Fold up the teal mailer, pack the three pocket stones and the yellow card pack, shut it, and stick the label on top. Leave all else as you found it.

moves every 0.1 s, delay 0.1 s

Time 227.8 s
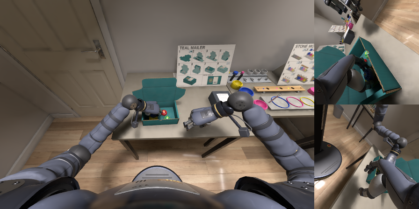C553 R543619308499599511401500489054t515512624i524581625m506581626r490540566l478539560e616599254 L490640340498595531400500494036t516479625i524427625m506430626r490457556l478458551e414618274 E500553

Lt500503500i500496500m500496500
Lt500504500i500496500m500496500
Lt500507500i500493500m500491500r500502503l501502502
Li500496500r500503504l500501503
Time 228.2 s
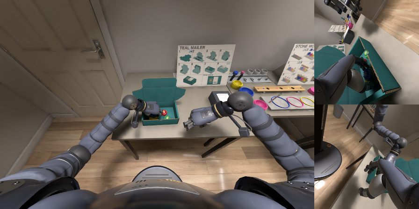C553 R543619308499599511401500489054t515512624i524581625m506581626r490540566l478539560e616599254 L490641340498595531400500494045t516483625i524422625m506425626r490457556l478458551e414618274 E500553

Lt500503500r500502507l501502506
Ll500500504
Lr500500504l500500502
Lr500500502l500500502
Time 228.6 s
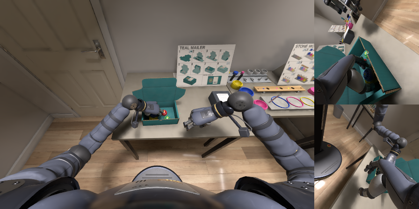C553 R543619308499599511401500489054t515512624i524581625m506581626r490540566l478539560e616599254 L490641340498595531400500494054t516488625i524419625m506418626r490460563l479460556e414618274 E500553

L500499500t499500500r500500502
L500498500r500500502
L500496500l500500501
L500487500
L500478500
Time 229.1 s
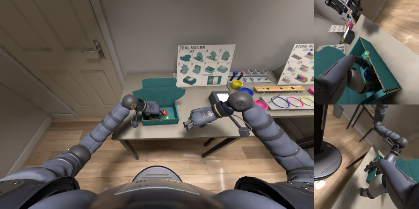C553 R543619308499599511401500489054t515512624i524581625m506581626r490540566l478539560e616599254 L491640340498595531400500494054t515488625i524419625m506418626r490460566l478460558e414618275 E500553

L500472500l501501501
L500470500e503494512
L500469500e504494513
L500471500e504493514
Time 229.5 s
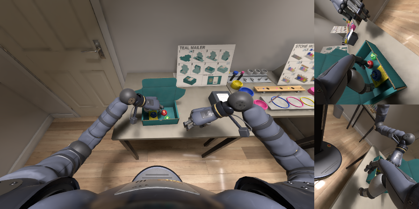C553 R543619308499599511401500489054t515512624i524581625m506581626r490540566l478539560e616599254 L490631340498595531400500494054t515488625i524419625m506418626r490460566l479461559e414615279 E500553

L500481500
hold
hold
hold
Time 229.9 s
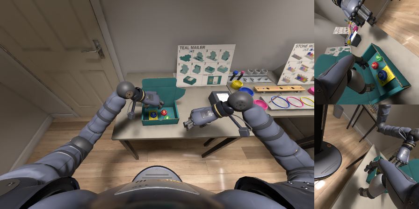C553 R543619308499599511401500489054t515512624i524581625m506581626r490540566l478539560e616599254 L490621340498595531400500494054t515488625i524419625m506418626r490460566l479461560e415613283 E500553

R498495506t500508500i500492500m500491500 L500500497498495498500t500492500i500509500m500509500
R496491513t500512500i500488500m500488500 L500499495496489495500t500488500i500512500m500513500
R496489516499503501500t500511500i500488500m500488500 L499499494495486494500t500489500i500512500m500513500
R496489516497506503500t500505500i500494500m500494500 L498500495495486494500t500496500i500506500m500506500
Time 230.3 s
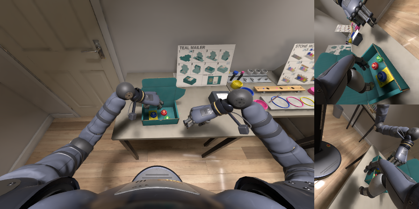C553 R542617310499599511401500489041t515518624i524574626m506574626r490540566l478539560e615599258 L491620339499596528401503486041t515482625i524426626m506426626r490460566l479461560e415615281 E500553

R496489515495510504500t500503500i500497500m500497500 L499499495495486494500t500496500m500503500
R497489515493514506500t499500500 L500499494495486494500t500497499i499502500m500502499
R497489516492516507500t500505499i499496499m500497499r500500499l501500499 L500499494495486494500t501491498i499505499m500505498r500500498l500499498
R497489516492516507500t500502500i500499500m501500500r500499500l501500500 L500499494495486495500t500499500i499500500m501500500r501500500l500499500
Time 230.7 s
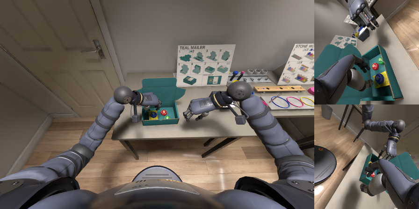C553 R541612317494600504400494503029t515524624i524568626m506568626r490540566l478539560e612600263 L490620336503598521407510466027t515475625i524433625m506433626r490460566l479461560e417618276 E500553

R497490516492516507500r500499500 L499499494494486495500i500499500r500500501l500500501
R497490516492515507500m500501500r500500501 L499499494494487494500r500500501
R497489516493515506500i500501500 L499499494495487494500t500501500m500499500
R497489516493516506500r500501500 L499499494495486494500
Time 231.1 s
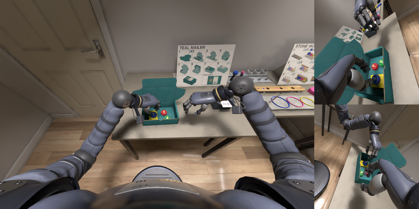C553 R539608323484598494405486528026t515526624i524567625m507567625r490540566l479539560e610601265 L490620334508599514417514446025t515473624i523433625m507433625r490460566l479461560e419621271 E500553

R497489516492516507500 L499499495495486495500
R498489516492516507500 L500500494495486495500e512508486
R498490516492516506500 L500500494495486494500
R498490515493516506500 L499500494495486494500e504505489
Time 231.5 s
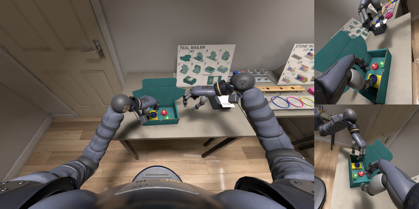C553 R537603330472595488416482551026t515526624i524567625m506567625r490540566l479539560e609601268 L490620331514599508431515429026t515474624i523433625m507433625r490460566l479461560e423625266 E500553

R498489515493516507500 L499500494495486495500e496502494
R499489515492516507500 L500501494495487495500e500502492
R499490516492516507500 L501502495495487494500e506504488
R500490515493516507500 L502503495495486494500e504504490
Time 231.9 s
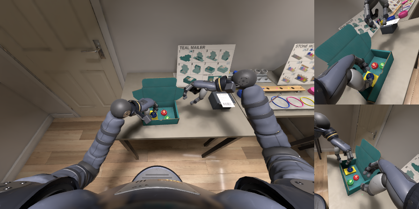C553 R536598337460590485432481571026t515526624i524567625m506567625r490540566l479539560e607602270 L490620328521598505448515416026t515474624i523433625m507433625r490460566l479461560e424626261 E500553

R500490515493516507500 L502503495495486494500e499502493
R500489515492516506500 L501504496495486495500e501502493
R500489515492515506500 L501505497495486495500e502502493
R500490515492515507500 L503505497495487494500e500501495
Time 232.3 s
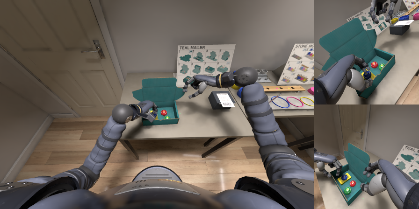C553 R536594343449585486450484585026t515526624i524567625m506567625r490540566l479539560e605602272 L491621326528596503466512407026t515474624i523433625m507433625r490460566l479461560e425628257 E500553

R499491515492516507500e492503507 L503505498495487494500e497500498
R498491515492516506500e491503507 L502505498495486494500e498500498
R497491515493516506500 L502505499494486494500e503501496
R496493515493515506500 L503505499495487494500e505501496
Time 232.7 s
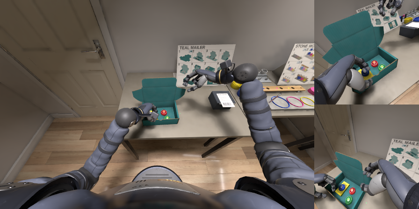C553 R535589350437577490476492597026t515526624i524567625m506567625r490540566l479539560e602603275 L492623325536593502489506401026t515474624i523433625m507433625r490460566l479461560e424628256 E500553

R494495515494512505500 L503506500496490496500e502501498
R492497516496508503500 L503506501497493498500e499500501
R490499516498504502500 L503506501
R489500514 L503505501
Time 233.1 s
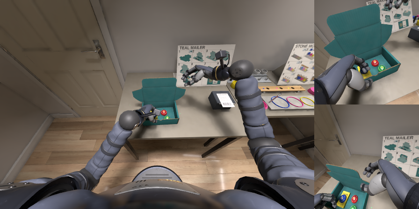C553 R532587357430571496493500600026t515526624i524567625m506567625r490540566l479539560e598603279 L494626325542591502505500400026t515474624i523433625m507433625r490460566l479461560e425628255 E500553

R493500508 L502503500
R497500502
hold
hold
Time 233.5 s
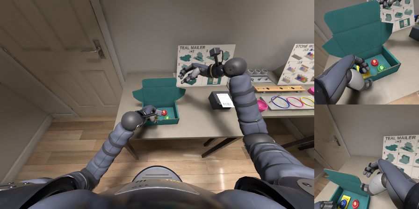C553 R529587361429571496494500600026t515526624i524567625m506567625r490540566l479539560e596603282 L495627325542591502505500400026t515474624i523433625m507433625r490460566l479461560e426628254 E500553

hold
hold
R490502499t500503500i500498500m500499500 L502507500t500497500i500501500m500501500
R480505498t501513497i499494499m500494498r500500498l500500498 L505515499t501487497i500506499m499506498r500500498l500500498
R475506498t500504499i500498499m500499499r500500499l500501500 L506519499t500497500i500501500m500502500r500500499l500500499
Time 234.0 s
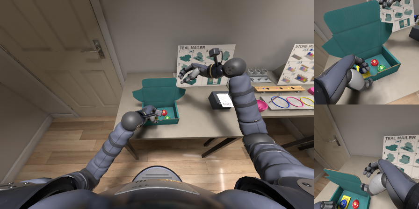C553 R529587361429571496495500600026t515526624i524567625m506567625r490540566l479539560e595603283 L495627325542591502505500400026t515474624i523433625m507433625r490460566l479461560e425628254 E500553

R477505498499500500500t501513496i499493498m500494498r500500498l500500499 L505517500t501487496i499507498m500507498r500500498l500500498
R486502498t499496502i500500501m500500502r500500501l500500501 L503511500t500504501i500500501m500500501r500500501l500500501
R495501499t500503500i500499500m500498500r500500501l501500500 Lt500496499i500503499m500503499r500499500l501500500
Rt499493502i501502501m500501501l500500501 Lt499507502i501497501m500498501r500500501l501500501
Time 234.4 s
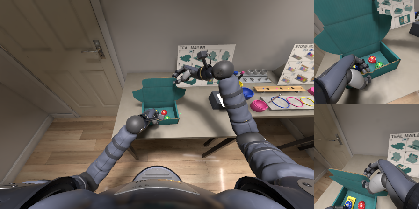C553 R519589360429571495494501600009t516537622i523561624m506562624r490540565l479539559e590605285 L498635325542591502505500400009t516463622i523439624m506439624r490460565l478461558e426629251 E500553

Rt500501501i500497501m500497501 Lt500501502i501503501m500503501
Rt500502501i500497501m500497501 Lt500500502i500502501
Ri500495500m500495500 Lt500497500i500505500m500504500
Rt500505500i500493500m500494500 Lt500494500i500507500m500505500
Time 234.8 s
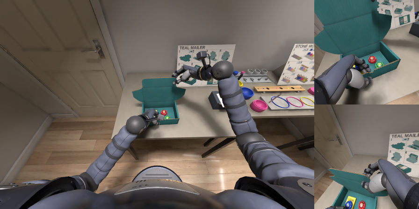C553 R519589360429570495494501600013t515533624i524561626m506561626r490540566l478539560e590605285 L497635325542591502505500400013t515467624i524439626m506439625r490460566l479461559e426629251 E500553

Rt500505500i500494500m500495500 Lt500495500i500506500m500505500
Ri500494500m500495500 Lt500496500i500506500m500505500
R500500499501500500500t500505500i500495500m500495500 Lt500495500i500502499m500505500
R500500496508500500500t501511496i499493497m500495497r500500499l501500499 Lt500494498i499505498m500503498
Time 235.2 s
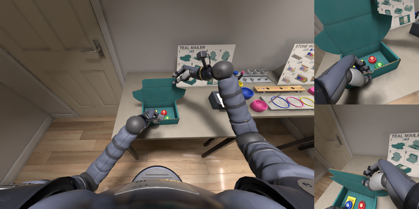C553 R519589360429570495494501600001t515539625i524554626m506555626r490540566l478539560e590605284 L497635325542591502505500400001t515461625i524445626m506445626r490460566l479461559e426629251 E500553

R500501493515500500500t503523489i497488494m499490494r500500497l501500497 Lt502482493i497510496m499508496r500500498l500500498
R500501491519500501500t504533483i496485492m499486491 Lt503472485i496515493m499512492r500500497
R500502492519500501500m499488493r500500497l501500497 L500500499t504470484i496517492m499514491l501500497
R501502492519500501500i494482492m501487493r500500497l501500497 Lt504470484i496517492m498515491r500500497
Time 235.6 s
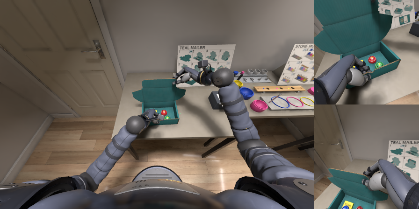C553 R519589358429570508495483598000t516540624i525553626m504552625r490540564l479539557e592609277 L497635325542591502505500400000t515459624i524446626m507446625r490460564l479461558e426629251 E500553

R501502493519500501500i492482492 Li494516493m498514493r500500497l501500497
R500503493520499501500t501531484i492481491r500500497l500500498 Lm498512493r500500497
R500505494519499501500i494479490r500500497l500500498 Lm499513493r500500497l500500498
R500507496519500501500 L499501500500499500500i501517492m502514492r500500497l500500498
